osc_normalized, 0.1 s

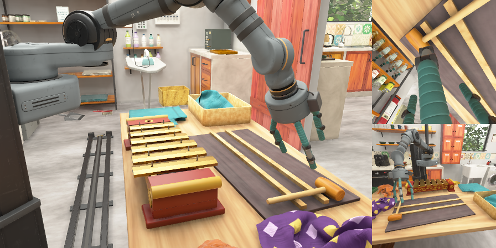R 408 -624 119, 41 -29 -87, -69 52 -50, 106. Base. Camera -376 -694 440, 83 46 -32, 49 -87 0

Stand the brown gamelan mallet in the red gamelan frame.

[0.000, -0.119, -0.030, 0.000, 0.007, -0.045, -0.65, 0.000, 0.000, 0.000]
